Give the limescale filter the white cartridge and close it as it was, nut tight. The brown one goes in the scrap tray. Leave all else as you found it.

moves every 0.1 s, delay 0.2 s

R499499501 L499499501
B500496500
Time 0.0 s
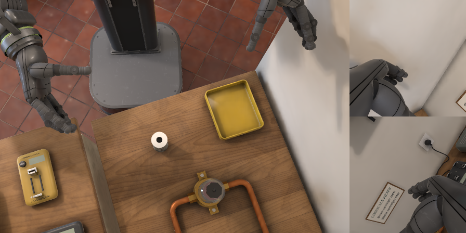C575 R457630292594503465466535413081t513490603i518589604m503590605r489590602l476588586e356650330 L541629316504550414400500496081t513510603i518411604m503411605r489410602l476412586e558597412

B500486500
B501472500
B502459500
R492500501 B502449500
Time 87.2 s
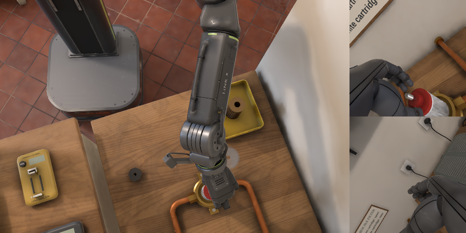C575 R406630288594503465466535413081t513490603i518589604m503590605r489590602l476588586e305649326 L519703259503600498455503589041t513487605i520434605m505434605r492466552l482467547e516641355

L521499543483487504500l500500501
L521507544483487504500t500501500r500501501l500500501
L517513538486488504500l500500501
L511517529489491503500l500500502
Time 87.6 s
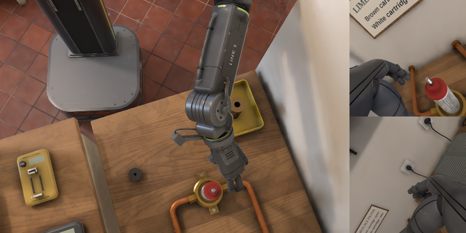C575 R406630288594503465466535413081t513490603i518589604m503590605r489590602l476588586e305650326 L525698270501598482443515581069t513502605i520420605m505420605r492466554l482467548e524643371

L506515518493494502500
L502510509496497501500
hold
hold
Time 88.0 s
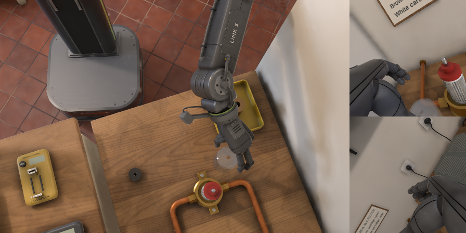C575 R406630288594503465466535413081t513490603i518589604m503590605r489590602l476588586e305650326 L530703280500595468434524571069t512502605i520420605m505420605r492466555l482467550e527648383

hold
hold
L499510501i500501500m500501500
L499521501t500495500i500503500m500503500r500500499l501500499
L499528501t500499500i500501500m500501500r500500501l501500500
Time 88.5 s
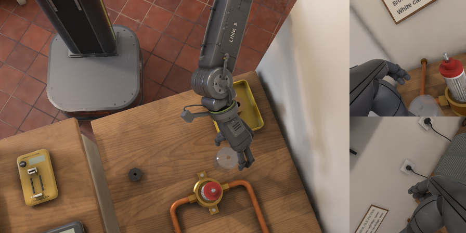C575 R406630288594503465466535413081t513490603i518589604m503590605r489590602l476588586e305650326 L530704281500594467433525570069t512502605i520420605m505420605r492466555l482467550e527648384

L499529501t500498500i500502500m500502500r500499500
L499524501t500501500i500499500m500499500r500500501
L499517501t500499500i500503500m500503500
L499510501t500497500i500505500m500505500
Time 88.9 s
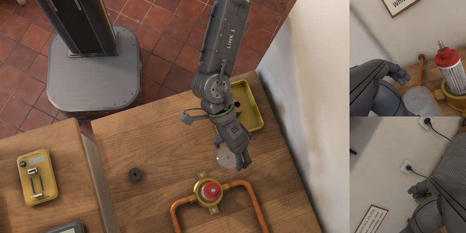C575 R406630288594503465466535413081t513490603i518589604m503590605r489590602l476588586e305650326 L530712281500594467433525570065t513499605i520422605m505422605r492466555l483467550e527649382

L499505501
Lt500497500i500505500m500505500
L499501501t500497500i500505500m500505500
Li499500500m500505500
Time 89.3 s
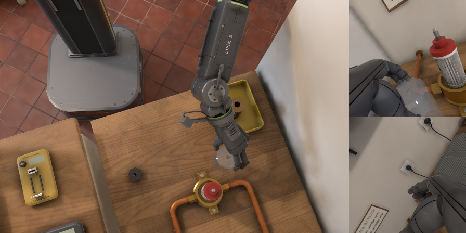C575 R406630288594503465466535413081t513490603i518589604m503590605r489590602l476588586e305650326 L530717281500594467433525570058t513497605i520426605m505426605r492467556l483467550e526650380

Lt500499500i500501500m500501500
Lt500493500i500504500m500503499r500500498l500500499
Lt500487500i500508500m500506499l500500498
L499492501t500485500i499508500m500507499r500500497
L499481501t500484499i499509500m500508499l500500498
L498464499r500500498l501500498
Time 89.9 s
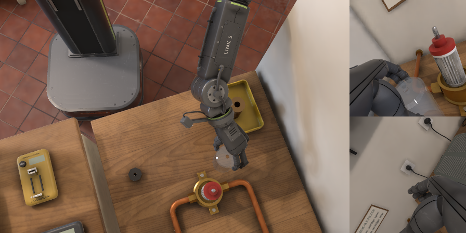C575 R406630288594503465466535413081t513490603i518589604m503590605r489590602l476588586e305650326 L530718281500594467433525570054t513495605i520428605m505429605r492467554l482467549e526650380

L497447498r500500498
L496434495500501500500t501484499r500500498l500500498
L494429492500502500500
Re500500499 L491429487500503500500t502484499r500500498l500500498e499485495
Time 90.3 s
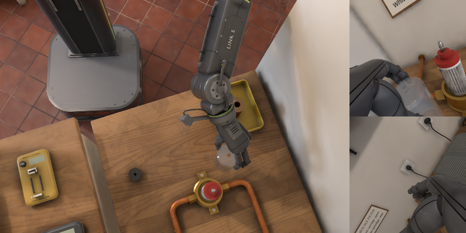C575 R407630288594503465466535413081t513490603i518589604m503590605r489590602l476588586e305650326 L530709280500594467433525570053t512495605i520429606m505430605r492467552l483467547e527649382

L488431481500505500500e496482486
L483438471500506500500e493478475
L478449461500507500500r500499498l500499499e488477462
L476468458500507499500e486481460
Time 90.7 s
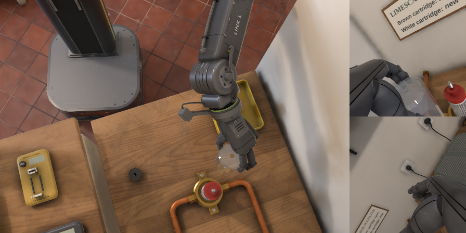C575 R407629288594503465466535413081t513490603i518589604m503590605r489590602l476588586e305649326 L528686276499594467435524572053t513495605i520429606m505430605r492467550l482467545e527645382

L480490464499507499500e487488465
L486505476
L492507489499503500500r499499499l500499499
L496504497
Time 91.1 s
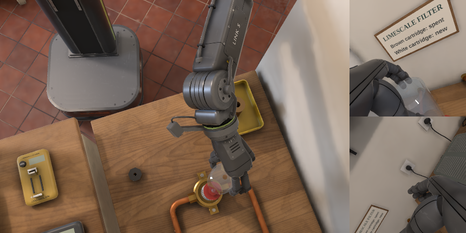C575 R406630288594503465466535413081t513490603i518589604m503590605r489590602l476588586e306650326 L521674263497595468441524577053t513495605i520429606m505430605r492466548l482466544e523638371

hold
hold
hold
L500499499502500501500
